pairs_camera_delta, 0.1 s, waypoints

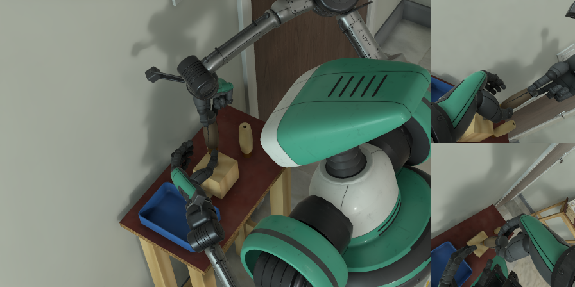R -16 -62 1641, 5 74 67, 26 -65 71, 22, tips 16 28 124, 24 64 125, 6 66 125, -10 41 65, -21 39 58. L -34 16 1664, 42 -73 53, 90 29 -32, 48, tips 15 -15 124, 21 -78 126, 4 -79 125, -12 -79 122, -27 -81 109. Base. Camera 1493, -9 -62 -78

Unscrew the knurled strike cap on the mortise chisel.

R: position x=+0 y=+0 z=+0 rotation rx=-4.9 ry=-31.8 rz=-39.5 grip=-16 thumb thumb_x=+0 thumb_y=+25 thumb_z=-9 index index_x=-2 index_y=-12 index_z=-3 middle middle_x=-1 middle_y=-13 middle_z=-5 ring ring_x=+0 ring_y=+0 ring_z=-4 little little_x=+1 little_y=+0 little_z=-4 | L: position x=+0 y=+0 z=+0 grip=+1 thumb thumb_x=+0 thumb_y=+0 thumb_z=+0 index index_x=+0 index_y=+0 index_z=+0 middle middle_x=+0 middle_y=-1 middle_z=+0 ring ring_x=+0 ring_y=+0 ring_z=+0 little little_x=+0 little_y=+0 little_z=+0 | base forward=+0 left=+0 turn_left=+0.0
